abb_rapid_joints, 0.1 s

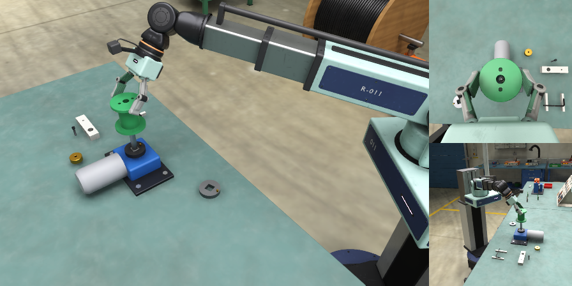R joints 19 100 99 116 32 -78 123, 793 -128 223, 50 38 -78, 61 -80 0, 78. Torso joints 655. Base. Camera 602 641 755, -3 -75 -66, -100 5 0
MoveAbsJ [18.8,99.9,99.3,116.1,32.1,-77.9,123.4], vmax, fine, tool0;
g_MoveTo 78.2;
Set_torso [655.0];
Set_base [0.0,0.0,0.0];

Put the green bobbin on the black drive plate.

MoveAbsJ [18.8,99.8,99.1,115.9,32.1,-77.8,123.3], vmax, fine, tool0;
g_MoveTo 68.4;
Set_base [-0.1,0.2,0.0];
